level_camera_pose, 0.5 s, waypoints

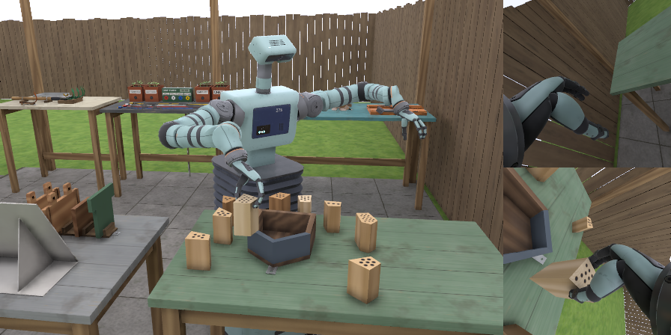R -19 465 1143, -18 94 -30, 86 0 -52, 46, tips 13 9 104, 17 67 105, 3 67 105. L 635 419 1694, 14 97 -22, -49 26 83, 68, tips 13 1 105, 18 -79 106, 3 -79 105. Base. Camera 1491, 0 30 95, 100 2 0
R495616536482594470586500448046t500500500i500500500m500500500 L659605674514597478451526583068t500500500i500500500m500500500 B500500500

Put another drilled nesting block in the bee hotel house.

R508616555508594467597500524031t500514498i500491499m500495499 L659605674513597478450526583068
